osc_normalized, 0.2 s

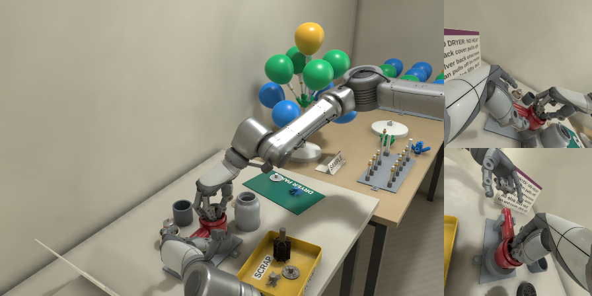R 685 61 107, 7 2 -100, 50 87 5, 5, tips 17 40 133, 25 56 134, 7 68 136, -11 47 60. L 646 187 151, 32 -88 -34, -94 -34 0, 55, tips 11 -2 134, 16 -100 135, 6 -47 80, -11 -44 71. Base. Camera 157 702 735, 54 -70 -46, -80 -59 -4

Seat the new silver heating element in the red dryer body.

[0.000, 0.000, 0.000, 0.000, 0.000, 0.000, 0.82, -0.005, -0.024, 0.002, 0.000, 0.022, 0.004, -0.001, 0.022, 0.001, 0.000, 0.000, 0.000, 0.000, 0.000, 0.000, 0.000, 0.000, 0.000, -0.06, 0.000, 0.000, 0.000, 0.000, 0.000, 0.000, 0.000, 0.000, 0.000, 0.000, 0.000, 0.000, 0.000, 0.000, 0.000]
